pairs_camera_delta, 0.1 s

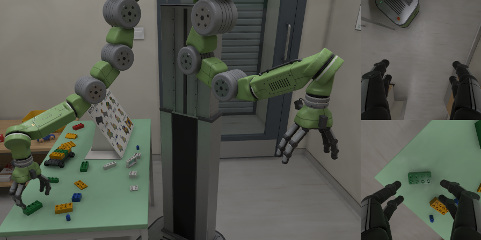R -563 294 1138, 0 92 40, 55 -34 76, 81, tips 18 -48 147, 18 48 147, -18 47 147, -18 -48 147. L 361 97 851, 1 92 40, 99 -7 14, 126, tips 18 74 147, 18 -74 147, -18 -74 147, -18 74 147. Base. Camera 1507, 0 -92 -40

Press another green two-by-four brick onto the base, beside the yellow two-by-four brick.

R: position x=+1 y=+3 z=-4 rotation rx=-0.5 ry=-1.1 rz=-0.4 grip=-1 thumb thumb_x=+0 thumb_y=+0 thumb_z=+0 index index_x=+0 index_y=-1 index_z=+0 middle middle_x=+0 middle_y=+0 middle_z=+0 ring ring_x=+0 ring_y=+0 ring_z=+0 | L: position x=+0 y=+0 z=+0 rotation rx=-0.1 ry=+0.0 rz=+0.0 | base forward=+0 left=+0 turn_left=+0.0
